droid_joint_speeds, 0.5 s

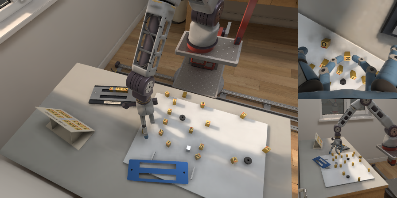R joints 11 40 102 0 38 137, 841 -111 43, -1 0 -100, -85 -53 1, 126, tips 18 -98 131, 18 104 128, -18 20 147, -18 -20 147. Torso joints 386. Camera 1184 109 758, -50 -29 -82, -39 92 -8

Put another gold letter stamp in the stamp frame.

[0.00, 0.01, 0.00, 0.00, -0.01, 0.00, 0.00, 0.000, 0.000, 0.000, 0.000, 0.000, 0.000, 0.000, -0.018, -0.001, 0.000, 0.016, 0.002, 0.000]
